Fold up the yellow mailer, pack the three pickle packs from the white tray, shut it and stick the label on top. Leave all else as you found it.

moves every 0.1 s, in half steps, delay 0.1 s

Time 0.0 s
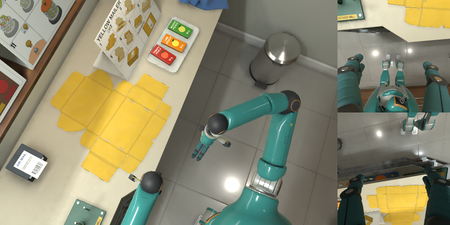C570 R566837336500600501450501414126t500425646i512574647m488574647e635791362 L511840287500600500550500587126t500575645i512426647m488426647e488796217

hold
R500494500e502492497 L500494500
R501480498e508472491 L500478500e498498503
R501462498501500503500e512448484 L503460499501500503500e500490504
R501450498e516430477 L503450499e505474503
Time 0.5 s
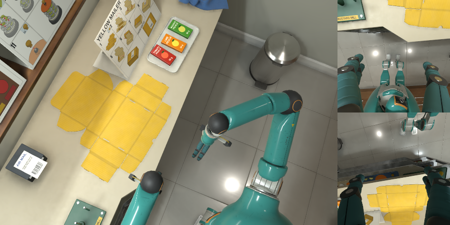C570 R566832336499600501449500414126t500425646i512574647m488574647e637786360 L511836287499600501550500587126t500575645i512426647m488426647e488795218

R503440499502500501500e517424473 L503440499502500501500e511462502
R503448499502500501500e513430475 L501448498502500501500e511464497
R501454498e513430475 L501454498e514460497
R502458501e512428472 L500456500e516458496
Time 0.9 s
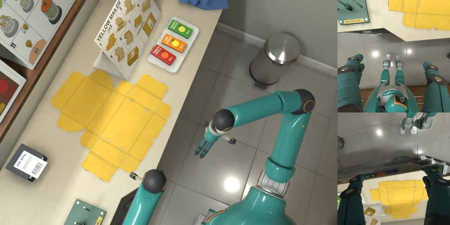C570 R567820336498600502449500414126t500425646i512574647m488574647e640770354 L511823287498600502550499587126t500575645i512426647m488426647e491786217

R502460501e511428470 L500458500e519458495
R501462498e510430468 L500462500e520462494
R500466500e506430466 L500468500e522466495
R496478502498500499500e500430465 L499480502498500499500e525472494
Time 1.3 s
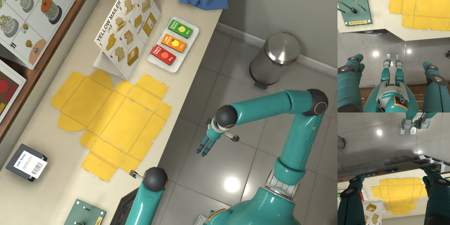C570 R567811336498600502450501414126t500425646i512574647m488574647e642754347 L511814287498600502550500587126t500575645i512426647m488426647e495778216

R495496504498500496500e492450474 L496498502498500496500e518488497
R495506504 L495510504
L495512501
hold
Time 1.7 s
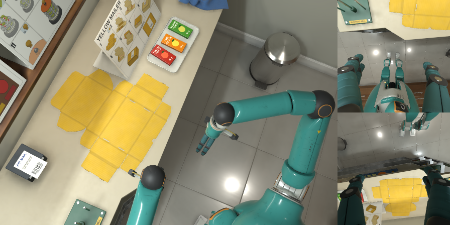C570 R566812336501600500449501414126t500425646i512574647m488574647e640748344 L510816287500600500550500587126t500575645i512426647m488426647e497777216

L503492499
hold
B500499500
R500500500 B501496501
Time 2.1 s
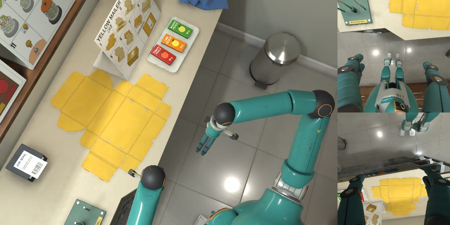C570 R566811336500600501450501414126t500425646i512574647m488574647e640748344 L511815287500600501550500587126t500575645i512426647m488426647e498777216

B502492502
B503488503
B503485503
B504481504
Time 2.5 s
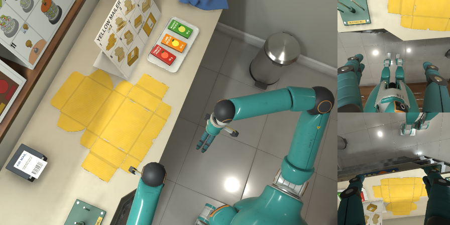C570 R567812340500600501450501413126t500425646i512574647m488574647e641748349 L512815291500600501549500587126t500575645i512426647m488426647e499777220

B505478505
B506475506
B507472507
B508469507
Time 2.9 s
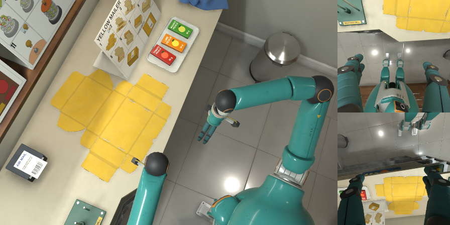C570 R568812350500600501452501412126t500425646i512574647m488574647e642748360 L514815300500600501548500588126t500575645i512426647m488426647e503777228

B508467508
B508465508
B508464509
B509463509
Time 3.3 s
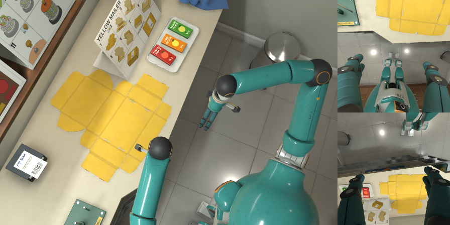C570 R570812364500600501454501411126t500425646i512574647m488574647e643748375 L517815312500600501546500589126t500575645i512426647m488426647e507777241

B509462509
B509461508
B509461509
B509462509
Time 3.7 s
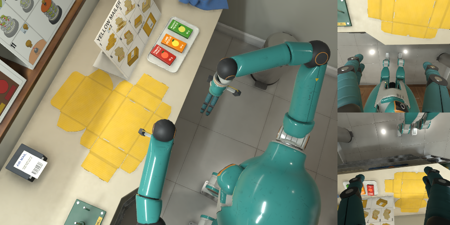C570 R571812379500600501456501410126t500425646i512574647m488574647e645748393 L520815326500600501543500590126t500575645i512426647m488426647e512777254

B509463509
B509464508
B509465508
B508467508
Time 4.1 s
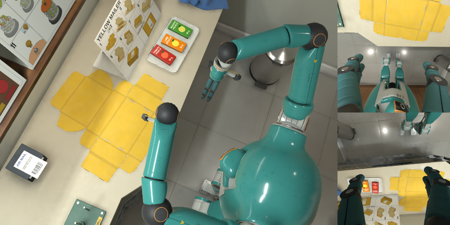C570 R572812394500600501459501409126t500425646i512574647m488574647e645748409 L522815340500600501541500591126t500575645i512426647m488426647e516776268

B507470507
B506472506
B506475506
B505478505
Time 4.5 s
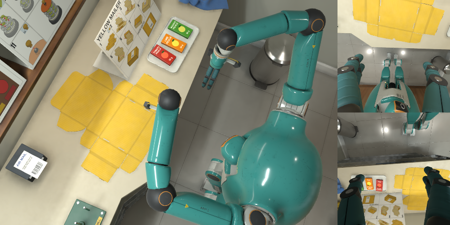C570 R572811405500600501460501408126t500425646i512574647m488574647e645748422 L523815350500600501539500592126t500575645i512426647m488426647e519776278

B504482504
B504485504
B503489503
B502493502
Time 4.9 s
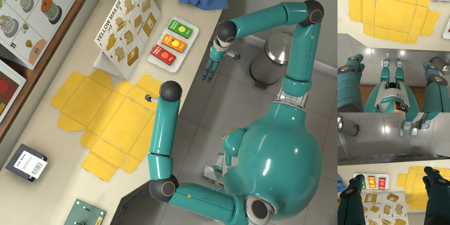C570 R572812412500600501462500408126t500425646i512574647m488574647e645748429 L524815356500600500538500592126t500575645i512426647m488426647e520776283

B501497501
hold
hold
hold
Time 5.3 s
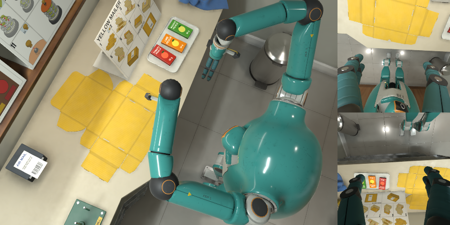C570 R572811412500600501462501408126t500425646i512574647m488574647e645748430 L524815356500600501538500593126t500575645i512426647m488426647e520776284

hold
hold
hold
L503502499502500497500
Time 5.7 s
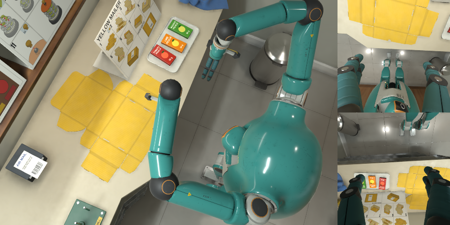C570 R572811412500600501462501408126t500425646i512574647m488574647e645748430 L524815356500600501538499593126t500575645i512426647m488426647e520776284

L508504498502498492500
L514508499503498488500
L519510500504498481500
L523510497506496478500e493514484
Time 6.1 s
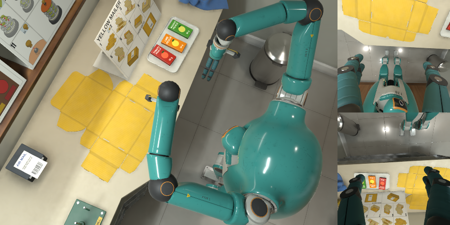C570 R572811412500600501462501408126t500425646i512574647m488574647e645748430 L527817356509600503537494593126t500575645i512426647m488426647e519779283

L527510498508494472500e492514479
L533508496510494468500e490520478
L537508497510492464500e488530474
L540500496512490458500e489530472
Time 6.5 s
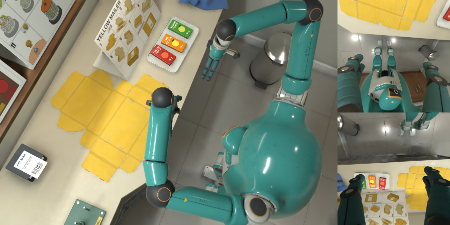C570 R572811412500600501462501408126t500425646i512574647m488574647e645748430 L535818356531595511529480594126t500575645i512426647m488426647e517783278

L542494497510488452500e490534470
L543486495511484448500e490538466
L541478494512482446500e491540462
L536468494512480442500e493542458
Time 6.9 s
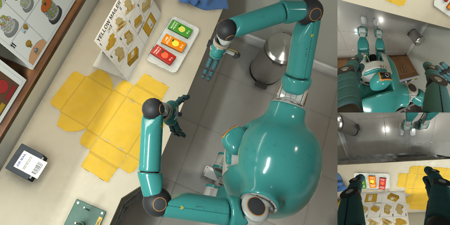C570 R572812412500600501462500408126t500425646i512574647m488574647e645748430 L544815355561576523508465593126t500575645i512426647m488426647e515791270

L529458494510480438500e494544456
L519448493508476432500e499544452
L508442491508474430500e501548449
L494432487506474429500e504544447
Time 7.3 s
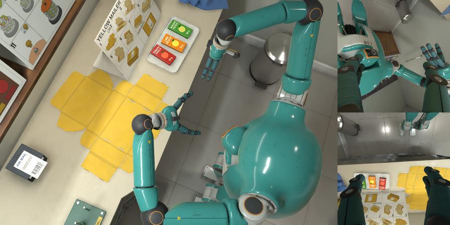C570 R572811412499600501462500408126t500425646i512574647m488574647e645748430 L549803354583538540474463589126t500575645i512426647m488426647e515800260

L476432485502472424500e505548445
L458428484501472421500e509546442
L441432481499470420500e513544440
L424438475499470417500e520542437
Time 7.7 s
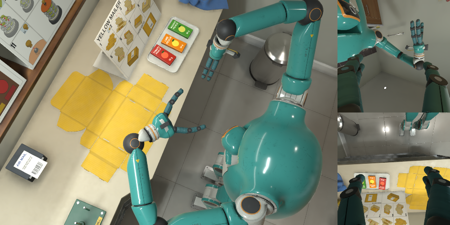C570 R572812412500600501462500408126t500425646i512574647m488574647e645748430 L541787351580489559440488579126t500575645i512426647m488426647e517809247

L407446469495472415500e524540437
L394460463494474414500e526536438
L381478461493474411500e528536438
L377494456493476411500e531530437
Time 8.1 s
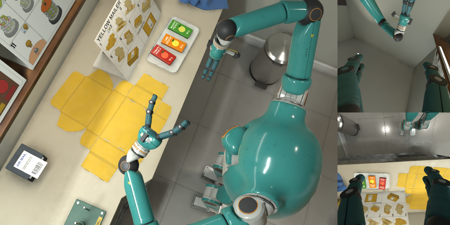C570 R572812412500600501462500408126t500425646i512574647m488574647e645748430 L514777343540447575434540563126t500575645i512426647m488426647e522817233

L374512449491478410500e535524439
L376532446491480410500e538520441
L381550442490482412500e539516444
L389568440490484412500e540512445
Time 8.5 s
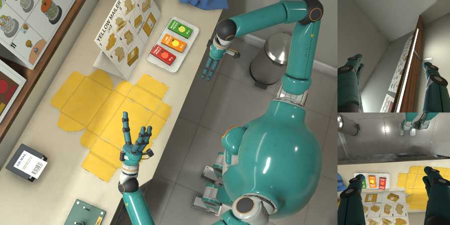C570 R572811412499600501462500408126t500425646i512574647m488574647e645748430 L490782332496442581461576552126t500575645i512426647m488426647e530820220

L402582438493486411500e539508447
L419580453495492415500e530506462
L434568490495498420500e511518493
L450548524497506423500e495524516
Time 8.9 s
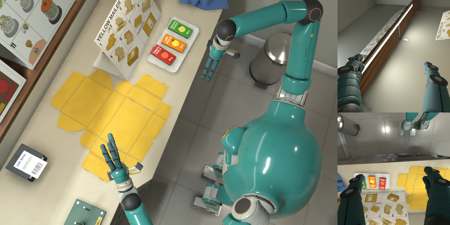C570 R572811412500600501462501408126t500425646i512574647m488574647e645748430 L470799323459461583512587547126t500575645i512426647m488426647e536822213

L467544539498512426500e489526526
L481548540497514428500e489528526
L494546536494514433500e489526526
L502552536487514448500e489524526
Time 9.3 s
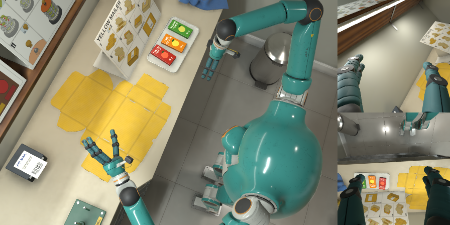C570 R572812412500600501462501408126t500425646i512574647m488574647e645748430 L466810332454487588560569541126t500575645i512426647m488426647e534828218

L504554533482514461500e488520528
L510552530480514467500e489516526
L515554518479514469500e493512519
L516558486479510466500e504504498
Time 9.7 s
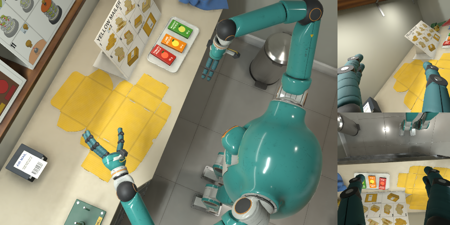C570 R572812412500600501462501408126t500425646i512574647m488574647e645748430 L468822338463511592580554526126t500575645i512426647m488426647e531832224

L514564450476504462500e517494473
L514564434476500462500e520490463
L517552438480500467500e519488465
L520548444481502470500e518490471
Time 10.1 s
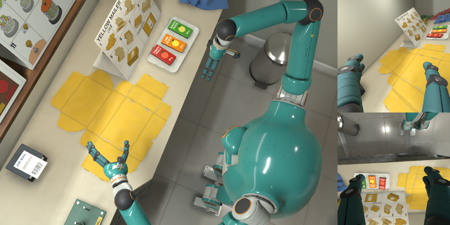C570 R572812412500600501462501408126t500425646i512574647m488574647e645748430 L472836326471535589593533517126t500575645i512426647m488426647e535830217

L521538450483502474500e516488474
L521530457486500477500e513488478
L520526463488500481500e512492484
L516516470492502483500
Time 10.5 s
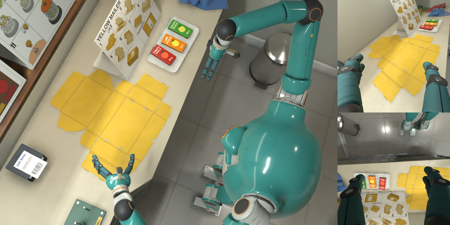C570 R572811412500600501462501408126t500425646i512574647m488574647e645748430 L477844315480549585598517514126t500575645i512426647m488426647e539828212

L512514477494502487500
L509512485494500491500
L505504491
hold
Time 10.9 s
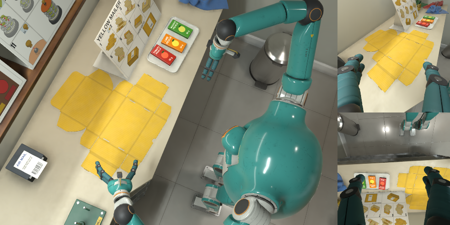C570 R572811412500600501462501408126t500425646i512574647m488574647e645748430 L479846313483553583598512513126t500575645i512426647m488426647e540826210

hold
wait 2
R500498504499502502500
R499496513500504504500
R500496523499506506500
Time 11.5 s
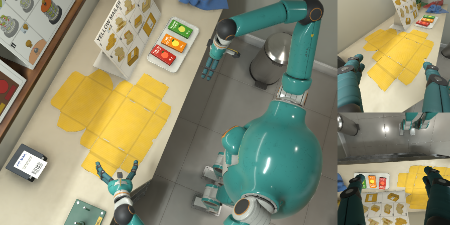C570 R572811414498600500460500408126t500425646i512574647m488574647e646748430 L479846312483553583598512513126t500575645i512426647m488426647e540826210

R499494532497510510500
R498494541497512512500
R500496547496514514500e532524520
R500498554493516515500e536530522
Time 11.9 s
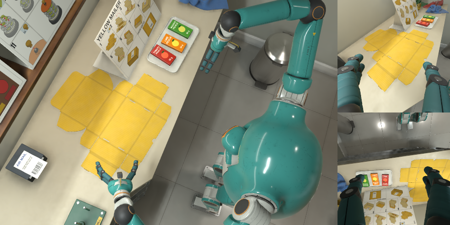C570 R572810422490599498453493412126t500425646i512574647m488574647e652753435 L479846313483553583598512513126t500575645i512426647m488426647e540827210

R500500558492516516500e539540528
R499506563491518518500e540552534
R501512564489520519500e536558533
R498524564487520518500e532568536
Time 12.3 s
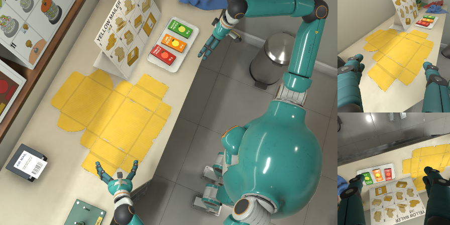C570 R572811435476597493443480420126t500425646i512574647m488574647e660764442 L479846312483553583598512513126t500575645i512426647m488426647e540827210

R493532561487518518500
R487542556485516517500e517582534
R480554549483516516500e506592536
R473564537482514515500e495602535
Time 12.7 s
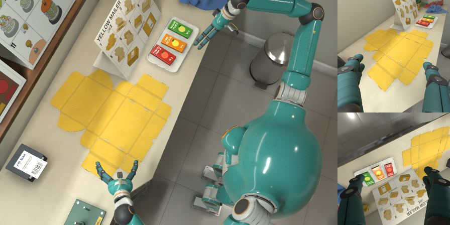C570 R569820448463592486437464432126t500425646i512574647m488574647e664782449 L479846312483553583598512513126t500575645i512426647m488426647e540827210

R459570522483508513500e481600531
R449582507480506509500e465600523
R433582487480502509500e446602519
R424580468484498507500e437596511
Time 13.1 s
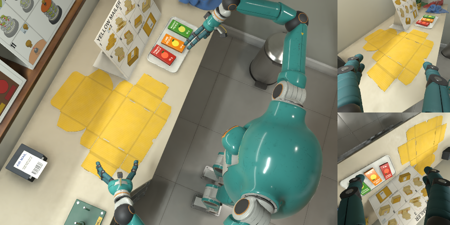C570 R556839448454585473438448441126t500425646i512574647m488574647e656804455 L479845313482553583598512513126t500575645i512426647m488426647e540826210

R416584446485492505500
R406578427488488504500
R402568408492486502500
R401560389495482501500e391558479
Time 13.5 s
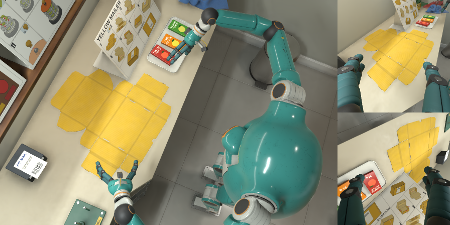C570 R535855431457581461445442440126t500425646i512574647m488574647e637823454 L479846313483553583598512513126t500575645i512426647m488426647e540826210

R404550376499478502500e387544471
R408538370506474501500e383532462
R417528368513472501500e379516452
R428518377519472500500e386498449
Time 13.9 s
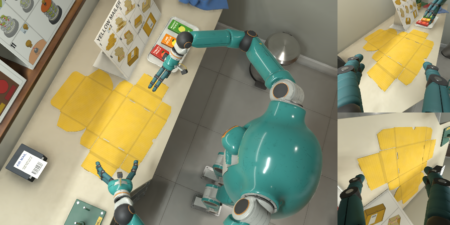C570 R518863406464583458456445429126t500425646i512574647m488574647e611830446 L479846313483553583598512513126t500575645i512426647m488426647e540826210

R438510390525472501500e394484447
R447502407529474502500e406476447
R455492424532478501500e416466449
R462490439532480501500e428464449
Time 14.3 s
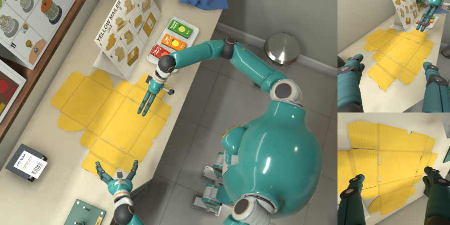C570 R505863384472592472473464411126t500425646i512574647m488574647e589825434 L479846312483553583598512513126t500575645i512426647m488426647e540827210

R466486451531482503500e440462452
R471482459530486504500e448460454
R476484467528488503500e457464460
R478484475526490504500e463468464
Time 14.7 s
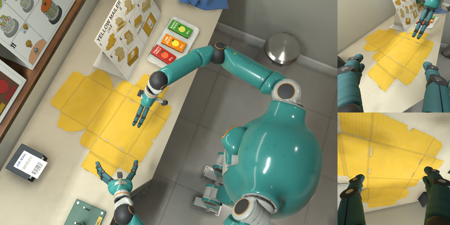C570 R499860377472595488483482403126t500425646i512574647m488574647e578816424 L479846312483553583598512513126t500575645i512426647m488426647e540827210

R482484480523492505500e470470468
R486484484519494504500
R488486488515496502500
R492490493511496502500
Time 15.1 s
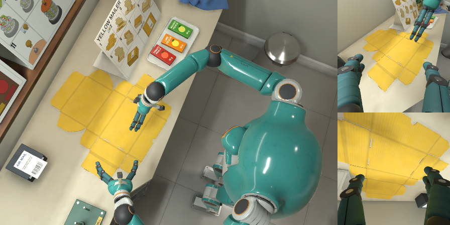C570 R496857373470595501488497401126t500425646i512574647m488574647e573811418 L479846312483553583598512513126t500575645i512426647m488426647e540826210

R496496495
R498498499502500501500
hold
R500500500
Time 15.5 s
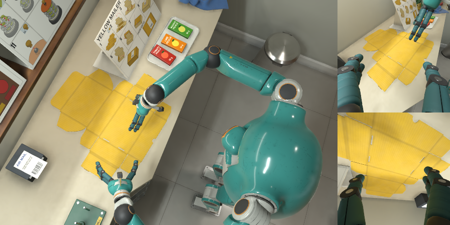C570 R495856373469595503488499401126t500425646i512574647m488574647e572810417 L479846312483553583598512513126t500575645i512426647m488426647e540827210

hold
R500504500t500501500i500499500m500499500 L497504501t500498500i500501500m500501500
R500518500t500505502i500497501m500497501 L486518503503500499500t500495502i500504502m500504502
R500534500t500501500i500499500m500499500 L477532507t500496500i500504500m500504500
R500540500t500503501i500498501m500498501 L474538508503502499500t500496500i500504500m500504500
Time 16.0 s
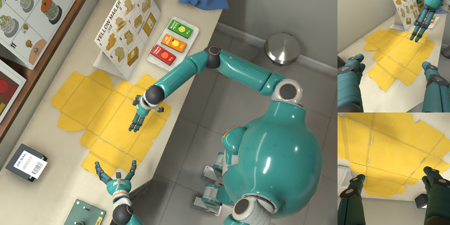C570 R495860373469595503488499401126t500428647i512572647m488572647e572812417 L476849313483552584598512513125t500571647i512429648m488429648e539830212

R500538500t500500499i500499499m500499499 L471536508503502502500i500503499m500503499
R501538498t500503501i500497501m500497501 L473538507503500502500t500497499i500503499m500503499
R501540498t500501499i500499499m500499499 L473538507504498500500t500497499i500504499m500504499
R501540498t500504501i500497501m500497501 L473536507504500500500t500497500i500504500m500504500
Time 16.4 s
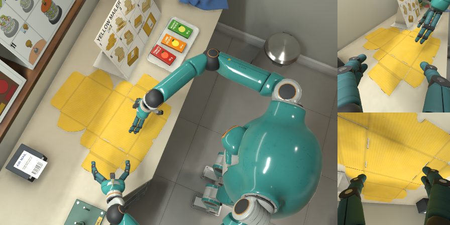C570 R495870373469595503488499401122t500430646i512569647m488569647e573817416 L469859315483549585599512513114t500567645i512435646m488435646e538836218

R500538500t500501499i500499499m500499499 L471538508504500500500t500497500i500505500m500505500
R500540500t500503501i500497501m500497501 L471538508t500497500i500505500m500505500
R500536500t500498499i500502499m500502499 L475536506502500501500t500497500
R500520500t500499499i500501499m500501499 L486520503502500501500t500497500
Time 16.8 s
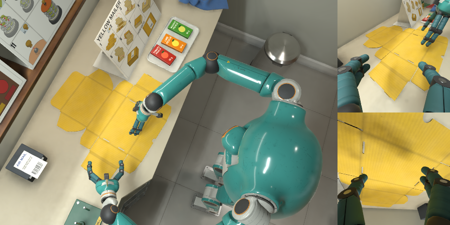C570 R495877373469595503488499401118t500432647i512568647m488568647e573821416 L464865316484547586599512512106t500563646i512440647m488440647e536842224

Ri500501499m500501499 Lt500500501i500502500m500502500
Lt500495501i500506501m500506501
Lt500499500i500502500m500502500
R500506500 Lt500499499i500498500m500498500
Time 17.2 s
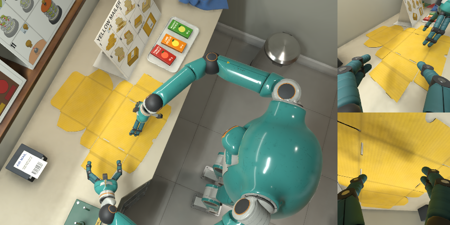C570 R495878373469595503488499401120t500431645i512569647m488569647e573822416 L464866317483547587598512513099t500560646i512444647m488444647e536842225

R498528499
R498548496 Li500498500m500498500
R498548496
R500540500
